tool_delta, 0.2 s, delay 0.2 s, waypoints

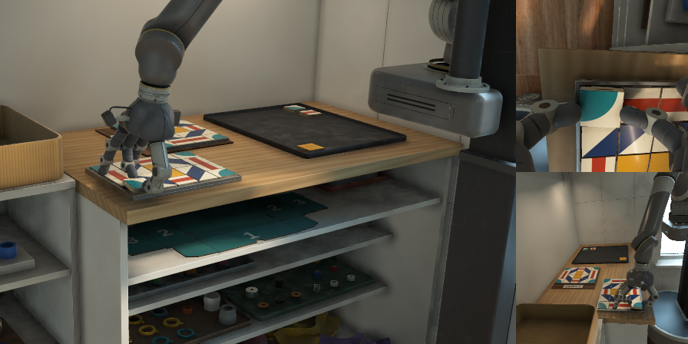R -214 474 1398, -16 99 3, -60 -12 79, 41, tips 0 -34 159, 30 95 176, 0 30 160, -30 98 175. Base. Camera 498, 1 30 95, 100 -4 0

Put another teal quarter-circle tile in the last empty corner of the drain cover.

R499499503500492499486t500507497i500501500m500489496r500499500
